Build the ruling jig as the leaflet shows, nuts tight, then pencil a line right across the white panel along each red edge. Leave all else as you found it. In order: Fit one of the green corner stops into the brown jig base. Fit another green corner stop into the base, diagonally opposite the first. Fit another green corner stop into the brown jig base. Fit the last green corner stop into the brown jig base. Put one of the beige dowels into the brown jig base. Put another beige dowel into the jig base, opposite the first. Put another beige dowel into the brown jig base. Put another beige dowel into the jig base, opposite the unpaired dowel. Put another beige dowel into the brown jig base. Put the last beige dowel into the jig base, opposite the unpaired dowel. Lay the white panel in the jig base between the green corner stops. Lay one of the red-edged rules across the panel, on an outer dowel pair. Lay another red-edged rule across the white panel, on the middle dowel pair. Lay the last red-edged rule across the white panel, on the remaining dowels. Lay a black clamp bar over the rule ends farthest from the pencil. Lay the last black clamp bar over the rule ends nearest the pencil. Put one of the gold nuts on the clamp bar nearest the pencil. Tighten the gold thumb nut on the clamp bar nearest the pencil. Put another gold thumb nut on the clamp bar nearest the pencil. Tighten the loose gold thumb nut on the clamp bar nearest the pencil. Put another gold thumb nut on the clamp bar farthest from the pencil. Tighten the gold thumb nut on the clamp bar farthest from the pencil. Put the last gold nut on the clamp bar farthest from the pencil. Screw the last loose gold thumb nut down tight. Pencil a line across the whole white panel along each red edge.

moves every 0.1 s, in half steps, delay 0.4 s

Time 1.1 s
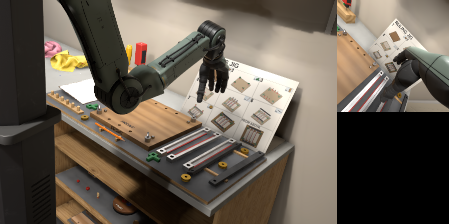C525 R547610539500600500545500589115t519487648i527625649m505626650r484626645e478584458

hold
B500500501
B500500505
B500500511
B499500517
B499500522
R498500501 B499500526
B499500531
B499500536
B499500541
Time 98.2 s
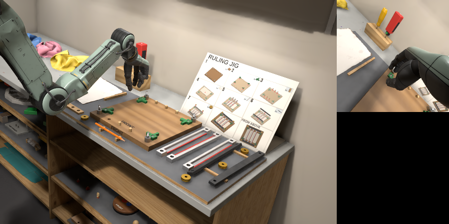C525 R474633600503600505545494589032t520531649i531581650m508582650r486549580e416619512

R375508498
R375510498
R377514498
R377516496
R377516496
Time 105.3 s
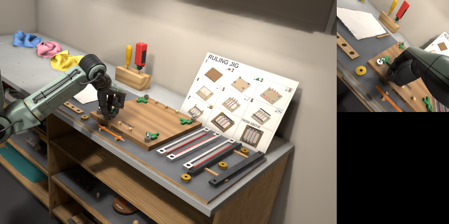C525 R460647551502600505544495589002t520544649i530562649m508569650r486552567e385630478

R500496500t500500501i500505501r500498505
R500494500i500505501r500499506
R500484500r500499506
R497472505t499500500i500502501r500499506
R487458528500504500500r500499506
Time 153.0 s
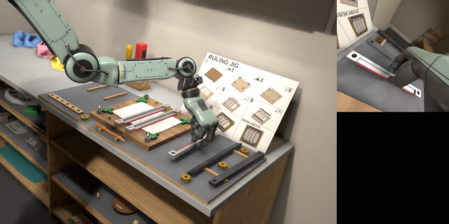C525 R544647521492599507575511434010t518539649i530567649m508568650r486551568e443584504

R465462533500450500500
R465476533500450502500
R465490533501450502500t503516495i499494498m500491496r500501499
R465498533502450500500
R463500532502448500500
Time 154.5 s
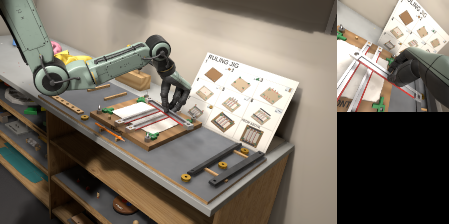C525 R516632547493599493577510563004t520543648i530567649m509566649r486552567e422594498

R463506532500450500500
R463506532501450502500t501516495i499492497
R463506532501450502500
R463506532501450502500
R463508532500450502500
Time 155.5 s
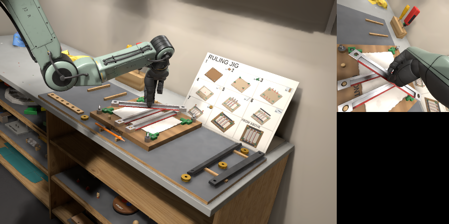C525 R496635564501599489492511599004t520543648i531567649m509566649r486552567e427592503

R464512530500450502500
R466512531500452500500
R471514526500460500500
R477516519500470502500
R487510509500484502500
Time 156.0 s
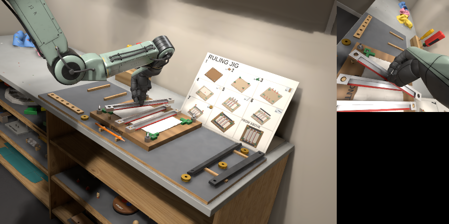C525 R487638572505599491451510587004t520543648i531567649m509566649r486552567e431589509

R497500503500494500500
R500498500
hold
hold
R498502500500500502500
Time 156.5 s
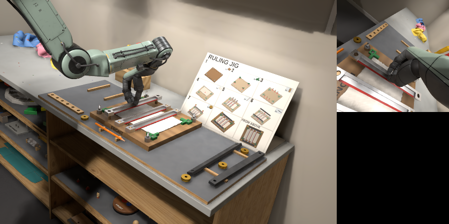C525 R480642578507599493425510566004t520543648i531567649m509566649r486552567e433586516

R498504500498498501500
R500504502498496501500
R499504504498496501500
R498506501498498501500
R500506500
R500508500
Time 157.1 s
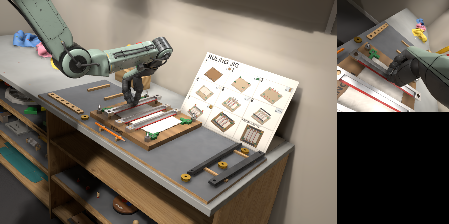C525 R480642578507599492425510565004t520543648i531567649m509566649r486552567e433586516

R500508500
R500508500
R500508500
Rt501515495i498492496m499492496
hold
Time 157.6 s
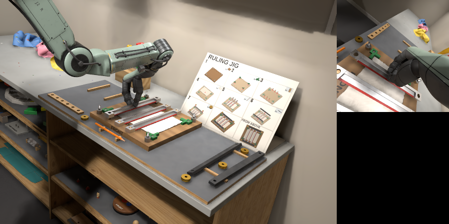C525 R480644578506599491423511563004t520543648i531567649m509566649r486552567e434585517

hold
hold
Rt500509497i499495498m499495498
Rt500502500i500499500m500499500
R500498500t500499500i500501500m500501500
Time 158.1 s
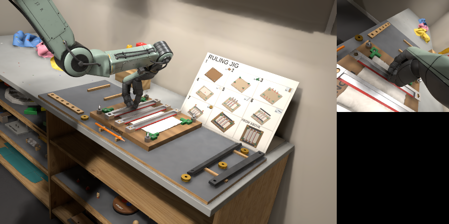C525 R480646578506599491423511563004t520543648i530566649m509566649r486552567e434585517

R500494500
R500482500i500501500m500501500
R503472497500502500500t500498500i500502500m500502500r500500501
R521470483502520500500t500495500i500507501m500508500r500498506
R542472465501538502500t500492500i500511501m500511500r500497508
R555472452501550502500t500491500i500511501m500511500r500497508
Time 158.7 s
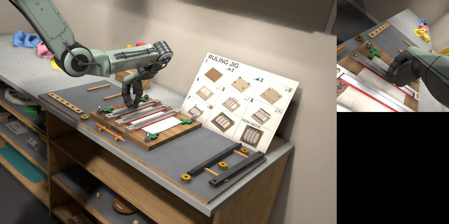C525 R480646578506599491423511563006t520542649i530567649m508567650r486552567e434585517

R561472447502556500500t500494500r500499506
R563472446502556500500r500500504
R561470445502556500500r500500503
R561472447502558499500
R562474448502558499500
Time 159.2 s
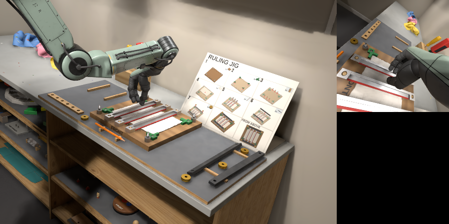C525 R488638572503600491441509580024t519534648i530578650m508578650r486549575e435586512

R563476446502556499500
R561476445502556499500
R561478447502556499500
R561478447501558496500
R561478447501558496500
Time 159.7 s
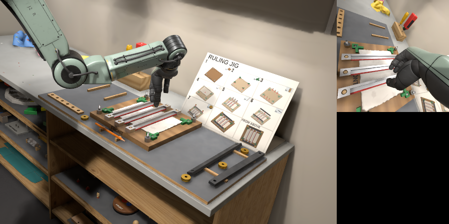C525 R505630557497600494492506600030t519532648i530581650m509581650r486548579e435589502

R561478447501556496500
R561480447501556496500
R561482447501558496500
R561484447499558496500
R561484447499556496500
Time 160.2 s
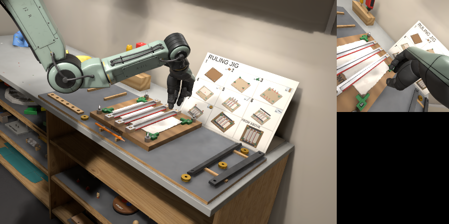C525 R521624542496600498546504589030t519532648i530581650m509581650r486548579e434590495

R560484449499556496500
R560484449499558496500
R560486449499558496500
R560486449497556495500
R562486449497556497500
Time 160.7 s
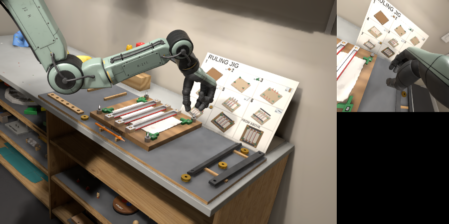C525 R538619527498600501585501552030t519532648i530581650m509581650r486548579e436589493

R562488449497558497500
R562490449497558495500
R560490449495556495500
R560490449495556497500
R560490451497556497500
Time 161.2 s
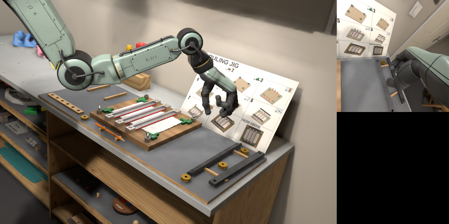C525 R553615514501600502600499505030t519532648i530581650m508581650r486548579e444585494

R551492459496550499500
R541494469496538499500
R523496483496520499500
R505498495496506499500
R498498501
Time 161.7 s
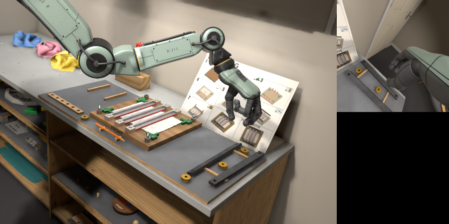C525 R572612498504600499585496448030t519532648i530581650m509581650r486548579e458574497

hold
hold
hold
R500502502
hold
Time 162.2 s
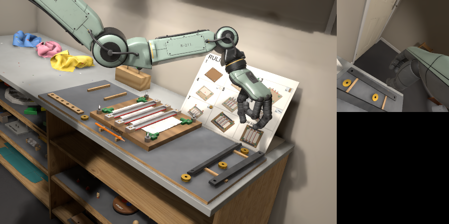C525 R577611493504600497574495433030t519532648i530581650m509581650r486548579e465567498

hold
hold
R500504500
R500514500e500514500
R500530500e502530500
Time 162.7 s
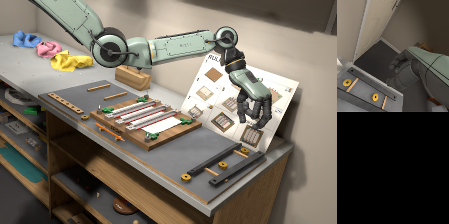C525 R577611493504600496575495434030t519532648i530581650m509581650r486548579e465567498

R500542500e500540500
R502550500e500542500
R500550500e500542500
R500542500e500542500
R500538500e500542500
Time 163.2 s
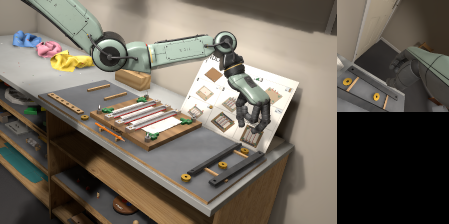C525 R577616493504600496575495434030t519532648i530581650m509581650r486548579e465571498

R500540500e500542500
R500540500e500542500
R500540500e500542500
R500534500e500542500
R500522502e502536500
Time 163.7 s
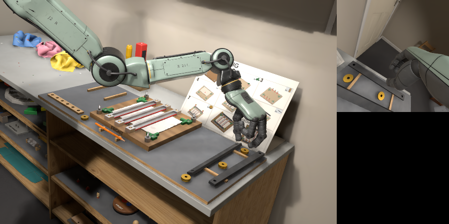C525 R577629493504600496575495434030t519532648i530581650m509581650r486548579e465582498

R500508502
hold
hold
hold
R500506500
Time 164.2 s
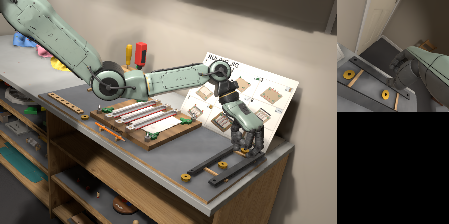C525 R577638494504600496575494434030t519532648i530581650m509581650r486548579e465593498

R499520498501504502500
R499532498503508503500
R500522498
R500508500500502500500
hold
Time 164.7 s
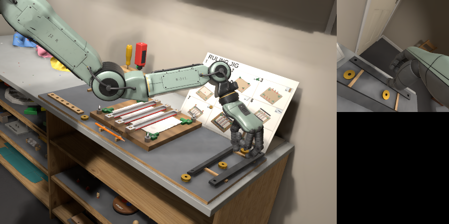C525 R577638494504600496574495433030t519532648i530581650m509581650r486548579e465594498

hold
hold
hold
R500518500
R501536502
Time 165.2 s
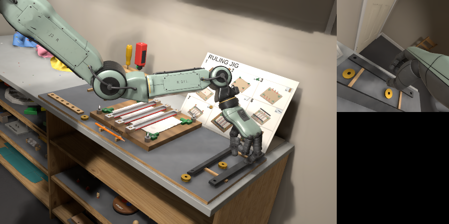C525 R577642493502600497572496431030t519532648i530581650m509581650r486548579e466593498

R501540502
R502532500
R498526500
R498518500
hold
R500502500
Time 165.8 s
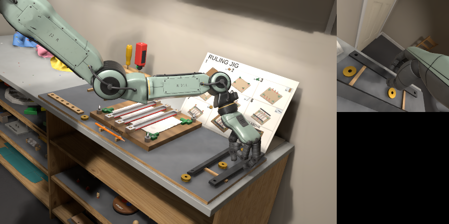C525 R577648494502600497572497431030t519532648i530581650m509581650r486548579e466592498

hold
hold
hold
hold
Rt500503500i500497500m500497500
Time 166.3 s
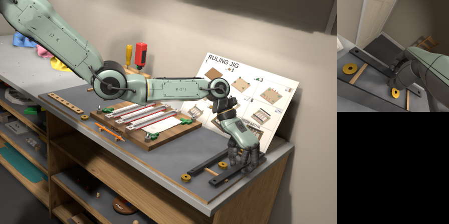C525 R577652494503600497572496431030t519532648i530581650m509581650r486548579e466593498

Rt500505500i500496500m500495500
Ri500496500
Rt500504500i500496500m500495500
Rt500499500i500496500m499500500
Rt500499500i501500500m500499500
Rt501508498i500498499m500497498r500500499
Rt501517496i499495498m500493497r500500497
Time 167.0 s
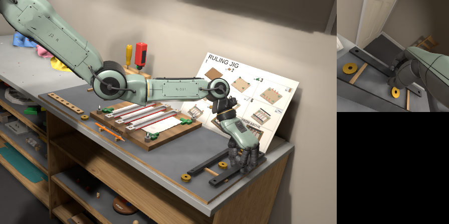C525 R577653493502600497572496431023t520535649i530577650m509577650r486548579e466593498

Rt502521493i498491497m499491496r500500496
Rt502519494
Ri499490497m499490496r500500497
Rr500500497
Rr500500497
Rr500501497
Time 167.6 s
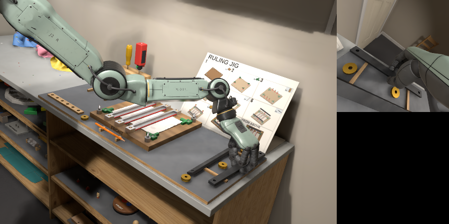C525 R577653493502600497572496431019t520537648i531576650m508575649r486548577e466593498

Rr500501497
hold
Rt501518494r500501497
R500498500
hold
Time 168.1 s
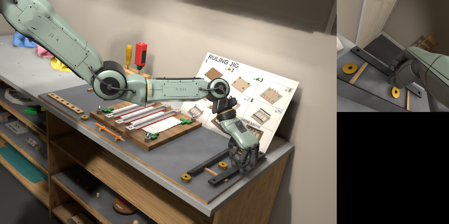C525 R577653493502600497572496431019t520538648i531576650m508575649r486548572e466593498

Rr500502499
hold
hold
R500494500
R500488500
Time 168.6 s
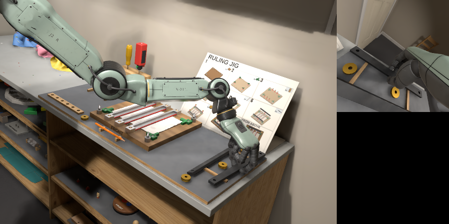C525 R577652493502600497572496431019t520538648i531575650m508575649r486551568e466593498

R500480500
R497474505
R483466527500488500500
R467462551500474500500
R454462571500466500500
R446462585500458502500
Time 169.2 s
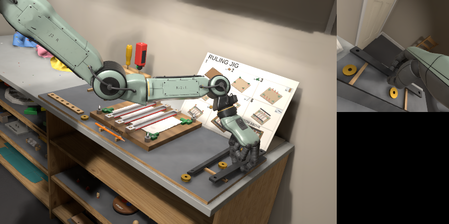C525 R577649493503600498572496431019t520538648i531575650m508575649r486552568e466593498

R439464596501452502500
R436466601501450502500
R433470603500450502500
R433476605500450502500
R433484605501448502500
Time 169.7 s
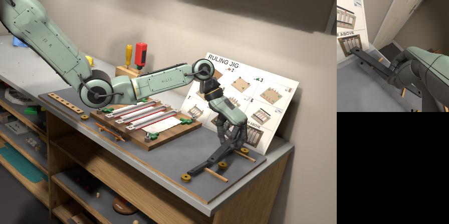C525 R566639511503600498589496455019t520538648i531575650m508575649r486552568e456602501

R435488605501448502500
R435492605502448500500
R435498605502448500500
R435504605501448502500
R435508605501448502500
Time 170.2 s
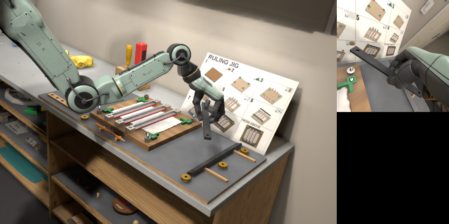C525 R548632539504600499600496501019t520538648i531575650m508575649r486552568e444610506

R435516605501450502500
R435520605501450502500
R439522596501452502500
R450524578502460500500
R466520553502474500500
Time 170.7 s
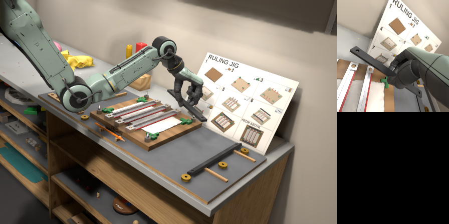C525 R531633568503600501588497548019t520538648i531575650m508575649r486552568e437612510

R484510525
hold
R500502500502498500500
hold
hold
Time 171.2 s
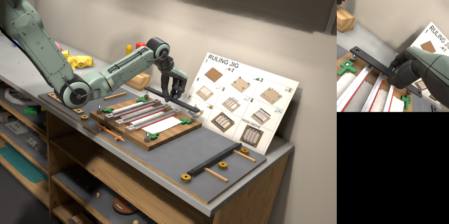C525 R518638589503600501567497574019t520538648i531575650m508575649r486552568e434612516

hold
R500506498502498500500
R502510499502496500500
R500510498
R500510500
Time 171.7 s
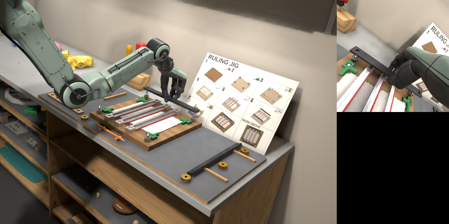C525 R518638589502600502566497575019t520538648i531575650m508575649r486552568e434612516

R500510500
R500510500
R500510500
R500510500
R500510500
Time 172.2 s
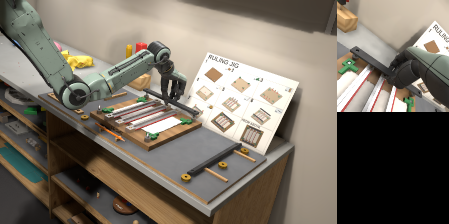C525 R518641589502600503565496576019t520538648i531575650m508575649r486552568e434612515

R500508500
R500504500
hold
hold
R500498500t501514496i499492498m500493498
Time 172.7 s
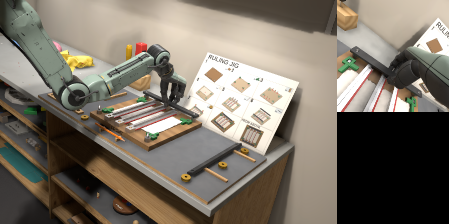C525 R518644589502600503565496576019t520538648i531575650m508575649r486552568e433613514

Rt500505499i500497499m500498499
R500496500t500499500i500501500m500501500
hold
Ri500501500m500501500
R500496500t500500499i500501500m500501500
R500484500t500498500i500503500m500503500
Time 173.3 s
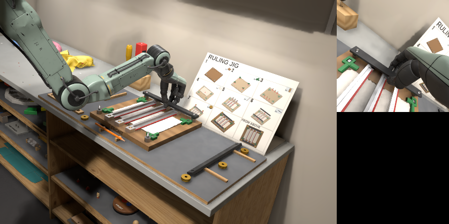C525 R518644589502600503565496576020t520537648i531576650m508576650r486552568e433613514

R503472495t500493500i500506500m500506500r500499503
R519468464500500502500r500499506
R536468431498500501500r500499506
R548474407497500503500r500499506
R554484398497502503500r500499505
